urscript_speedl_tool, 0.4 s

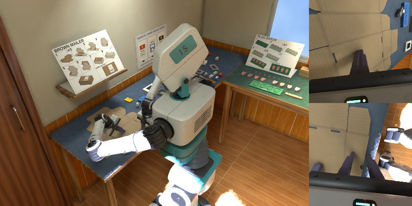R -94 1149 1244, -7 100 5, 78 8 -62, 42. L -258 1151 1284, 38 79 48, 52 -61 60, 0. Base. Camera 1167, -2 58 81, 100 4 0

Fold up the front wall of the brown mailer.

speedl(in_tool([0.000, -0.018, 0.018, 0.00, 0.00, 0.00]), a=5) # right
rq_move(171) # right
speedl(in_tool([0.000, -0.001, 0.001, 0.00, 0.00, 0.00]), a=5) # left
rq_move(245) # left
set_base([-0.001, 0.000, 0.000])
